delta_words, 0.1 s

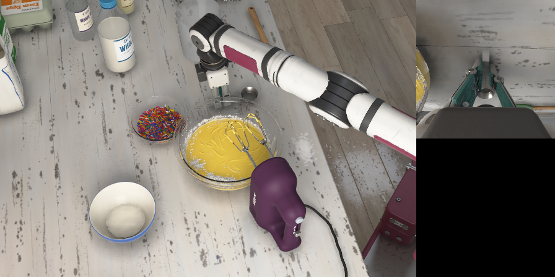R -3 1270 1034, 11 99 3, -22 0 98, 12. Camera 1293, -2 81 58, 100 3 0

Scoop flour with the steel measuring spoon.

R up 13 close 12
